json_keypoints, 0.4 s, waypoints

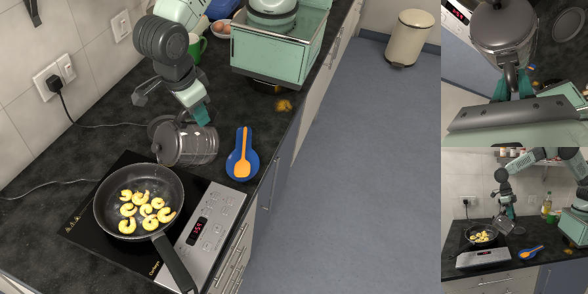R 517 -5 1164, -25 14 -96, -49 -87 0, 20. Camera 1011 296 1713, -59 -30 -75, -44 90 -1
{"arm": {"points": [546.7, -21.4, 1278.8, 526.4, 12.9, 1163.8, 506.8, -22.2, 1163.8]}}

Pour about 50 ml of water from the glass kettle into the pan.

{"arm": {"points": [546.6, -21.3, 1281.5, 522.0, 4.0, 1166.3, 512.1, -13.6, 1166.3]}}
